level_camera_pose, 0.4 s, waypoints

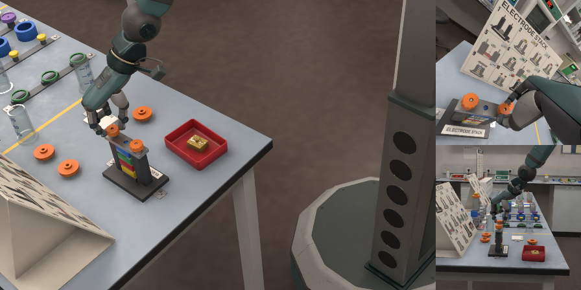R -305 837 946, 0 100 0, -91 0 -41, 13, tips 15 27 124, 15 65 125, 7 45 62. Base. Camera 1826, -7 69 72, 99 10 0
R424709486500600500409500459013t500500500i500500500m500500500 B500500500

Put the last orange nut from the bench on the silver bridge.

R424709486500600501409500459028t500490500i500511500m500499505
